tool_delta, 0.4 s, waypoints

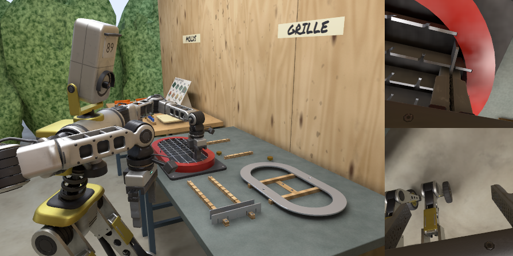R -139 413 703, 0 100 0, -18 0 -98, 110. L 7 529 1319, 0 100 0, 38 0 -93, 2. Base. Camera 569, -1 27 96, 100 4 0

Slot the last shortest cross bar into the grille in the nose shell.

R500500499 L500500501501500500516 B500500500
